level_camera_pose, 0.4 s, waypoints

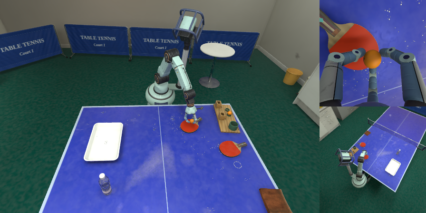R 309 1073 1077, 19 95 -24, -53 -10 -84, 34, tips 0 -26 146, 21 13 146, -21 13 146. Base. Camera 1178, 2 65 76, 100 -3 0
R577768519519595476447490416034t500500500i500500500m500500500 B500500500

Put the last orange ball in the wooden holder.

R608765540525595483472491404019t500501499i498499499m501499499
